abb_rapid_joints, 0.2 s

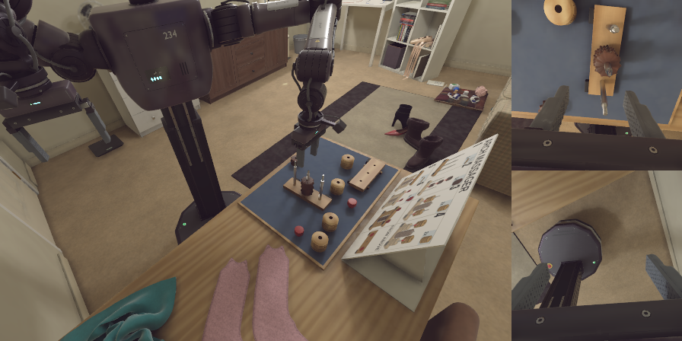R joints -12 133 37 127 -75 44 152, 368 -250 397, 0 0 -100, 0 -100 0, 110. L joints 104 64 -116 111 -75 1 -24, 430 304 164, 0 0 -100, 35 -94 0, 62. Torso joints 774. Base. Camera 901 -57 662, -68 26 -68, 43 90 -9
T_ROB_R: MoveAbsJ [-11.7,133.0,36.7,126.7,-74.8,44.0,151.8], vmax, fine, tool0;
T_ROB_R: g_MoveTo 110.0;
T_ROB_L: MoveAbsJ [104.1,63.8,-116.4,110.6,-74.7,1.0,-23.9], vmax, fine, tool0;
T_ROB_L: g_MoveTo 62.0;
Set_torso [773.7];
Set_base [0.0,0.0,0.0];

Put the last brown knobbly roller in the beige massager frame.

T_ROB_R: MoveAbsJ [-11.7,133.1,36.8,126.7,-74.8,44.0,151.8], vmax, fine, tool0;
T_ROB_L: MoveAbsJ [104.8,72.3,-116.6,118.4,-76.8,-1.9,-24.6], vmax, fine, tool0;
Set_base [-0.1,0.0,0.0];
